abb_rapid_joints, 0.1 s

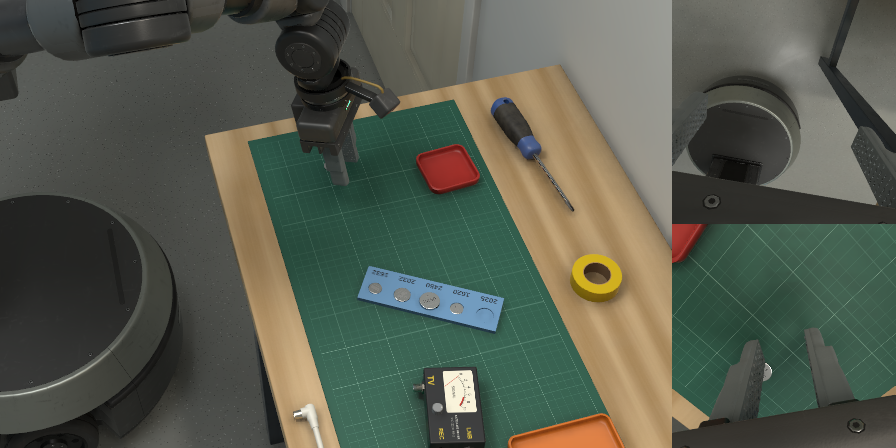R joints -45 140 32 108 -56 13 1, 527 -408 44, 15 -9 -98, -54 -84 0, 32. L joints 126 -19 -130 76 -44 45 -168, 521 -83 65, 0 0 -100, 0 -100 0, 110. Torso joints 570. Camera 286 -1301 1054, 16 61 -77, 96 -26 -1
T_ROB_R: MoveAbsJ [-44.8,139.8,31.6,108.4,-56.0,13.4,0.9], vmax, fine, tool0;
T_ROB_R: g_MoveTo 31.9;
T_ROB_L: MoveAbsJ [126.5,-19.1,-129.9,76.1,-44.0,44.9,-168.3], vmax, fine, tool0;
T_ROB_L: g_MoveTo 110.0;
Set_torso [569.7];

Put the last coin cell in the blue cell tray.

T_ROB_R: MoveAbsJ [-47.7,141.1,37.8,112.7,-58.7,9.3,7.1], vmax, fine, tool0;
T_ROB_L: MoveAbsJ [126.6,-19.1,-129.9,76.0,-44.0,45.0,-168.3], vmax, fine, tool0;
Set_torso [568.8];
